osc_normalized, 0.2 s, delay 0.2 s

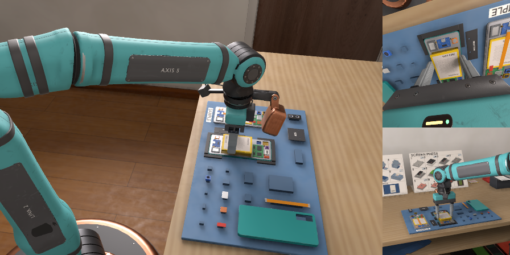R 437 246 36, 0 0 -100, 3 100 0, 63. Camera 400 -477 666, -8 77 -64, 99 11 2

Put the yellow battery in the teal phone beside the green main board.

[-0.001, -0.001, -0.030, 0.000, 0.000, 0.000, -0.10]
